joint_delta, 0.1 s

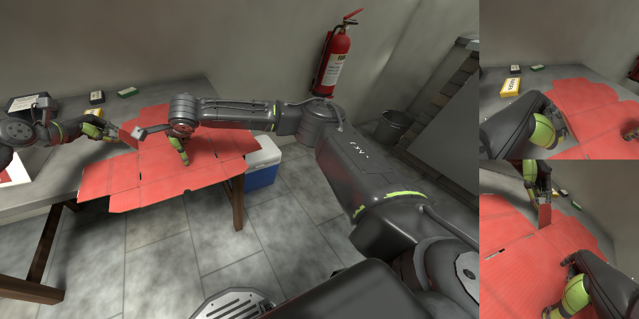R joints 86 21 -85 90 55 -73 60, 566 -10 15, 0 1 -100, 97 22 0, 60, tips 15 -4 124, 14 98 125, 6 43 74, -10 40 66, -21 39 60. L joints 75 40 -69 66 98 -42 25, 676 161 57, 4 -68 -74, -100 4 -9, 9, tips 15 -30 124, 15 -65 126, 6 -44 75, -10 -40 66, -21 -39 59. Torso joints 234. Base. Camera 96 -29 425, 65 -26 -72, -38 -93 0

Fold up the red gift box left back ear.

R496499496498499502499499t501501500i502500501m500500500r500500500l500500500 L561454451495417453547501t500500500i500500500m500500500r500500500l500500500 B500500500
